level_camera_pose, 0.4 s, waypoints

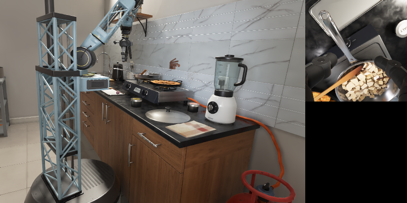R -245 34 1731, 1 100 5, 8 -5 100, 66, tips 0 -46 176, 30 125 157, 0 44 178, -30 122 159. Base. Camera 1157, 2 23 97, 100 -7 0
R439508683501600505508495600066t500500500i500500500m500500500r500500500 B500500500

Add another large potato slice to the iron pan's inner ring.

R413527702500600503500497600066r500502498
